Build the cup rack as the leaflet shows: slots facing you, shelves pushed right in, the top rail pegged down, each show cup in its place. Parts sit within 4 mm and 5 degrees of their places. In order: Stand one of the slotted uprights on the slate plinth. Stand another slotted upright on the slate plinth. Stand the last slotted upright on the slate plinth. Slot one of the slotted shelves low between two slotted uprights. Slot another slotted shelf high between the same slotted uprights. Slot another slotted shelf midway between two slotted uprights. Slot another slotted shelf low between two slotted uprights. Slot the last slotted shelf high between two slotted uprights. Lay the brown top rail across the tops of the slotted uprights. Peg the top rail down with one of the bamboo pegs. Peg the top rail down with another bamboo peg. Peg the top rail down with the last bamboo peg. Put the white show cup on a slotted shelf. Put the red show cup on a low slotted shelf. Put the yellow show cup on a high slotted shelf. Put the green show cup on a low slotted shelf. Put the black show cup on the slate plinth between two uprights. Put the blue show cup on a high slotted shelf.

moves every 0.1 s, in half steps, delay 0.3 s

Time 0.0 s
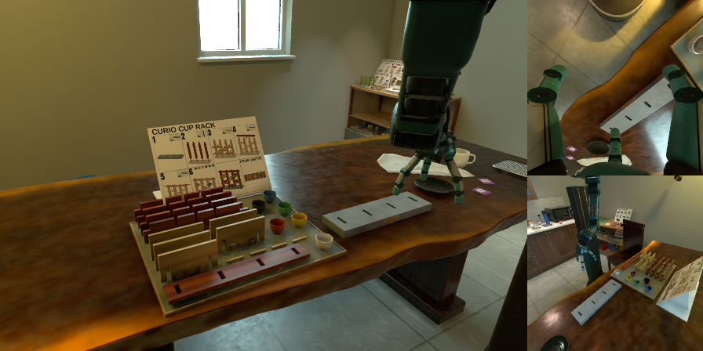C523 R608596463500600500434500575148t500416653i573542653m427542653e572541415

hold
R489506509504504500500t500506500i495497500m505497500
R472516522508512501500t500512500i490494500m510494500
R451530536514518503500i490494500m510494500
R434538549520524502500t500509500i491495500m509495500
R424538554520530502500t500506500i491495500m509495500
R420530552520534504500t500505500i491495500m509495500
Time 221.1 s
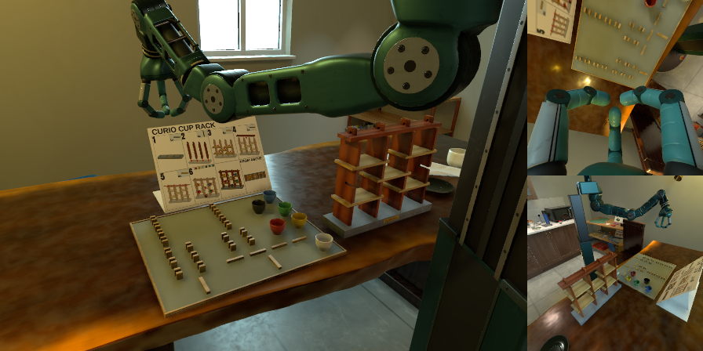C523 R440552470509600499532497405017t500483637i515508637m485508637e484531418

R533604483498512502500
R535604483500512500500
R537602481500512500500
R538600477500512502500
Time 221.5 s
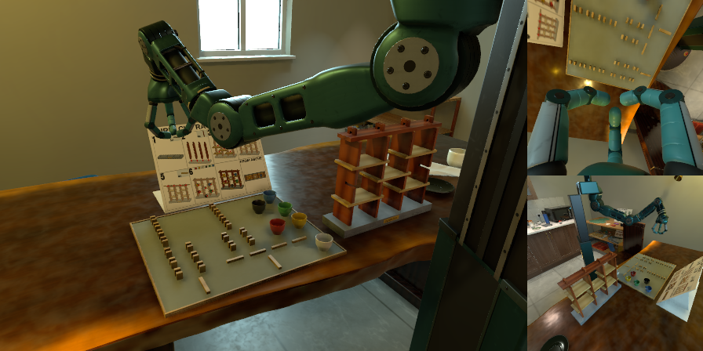C523 R445570467508600499524497403017t500483637i515508637m485508637e490548414

R542600475500512504500
R544600475502512504500
R546598472502512502500
R548594470502512502500
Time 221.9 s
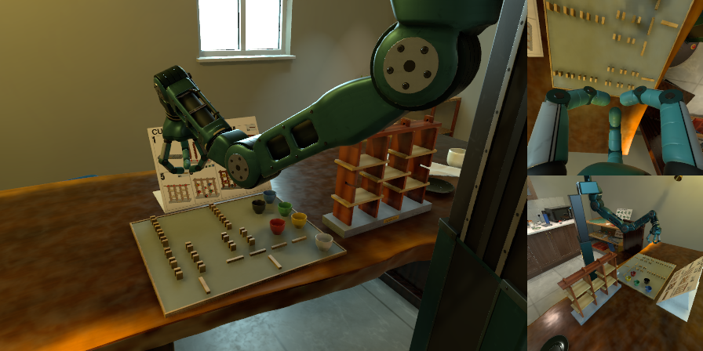C523 R453592463506600498515497401017t500483637i515508637m485508637e499565407

R550594468500512504500
R552592468500512504500
R552588468502512504500
R548580468502510504500
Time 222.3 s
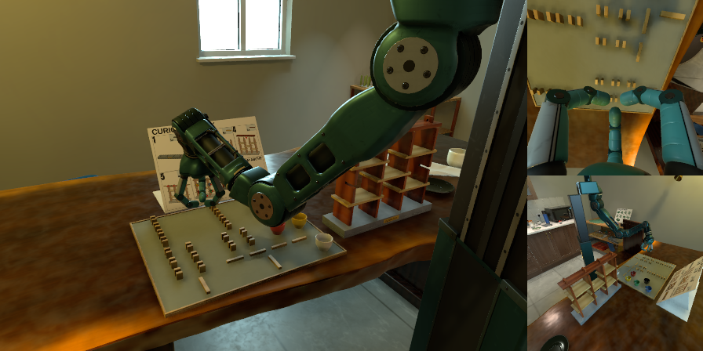C523 R463613457504600499507499400017t500483637i515508637m485508637e511578398

R538562473500506502500
R527544482500504502500
R513522491
hold
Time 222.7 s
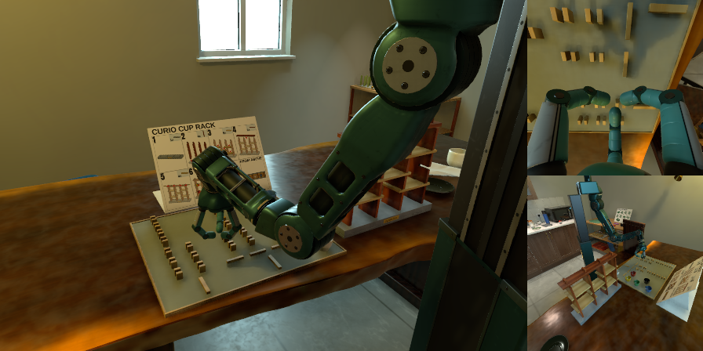C523 R473631450501600500499500400017t500483637i515508637m485508637e522586389

hold
hold
hold
hold
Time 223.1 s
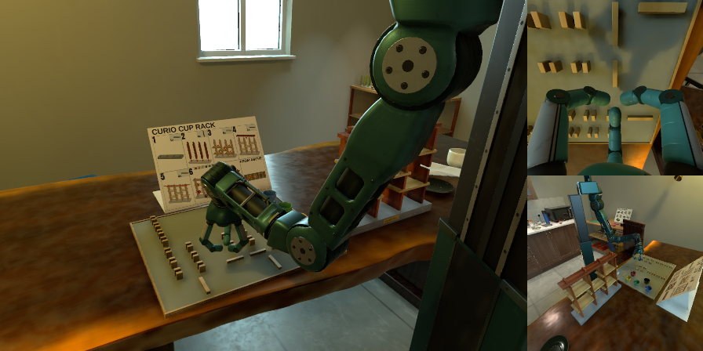C523 R476635448500600500498500400017t500483637i515508637m485508637e524588387

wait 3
R498516500500502500500
R498530500
R500532500
R500528500
R500526498
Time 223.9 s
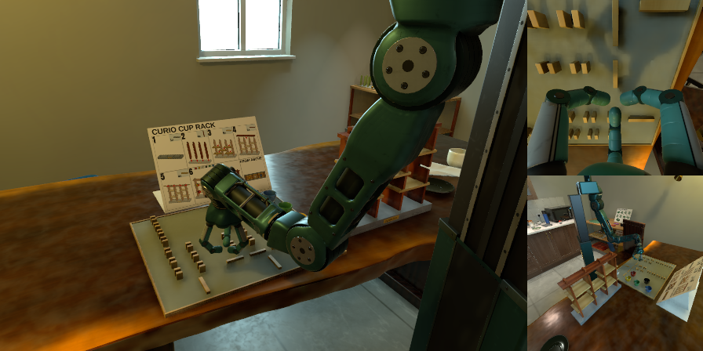C523 R476639448500600500497500400017t500483637i515508637m485508637e524587387

R500522498
R500520500
R500520500
R500512500
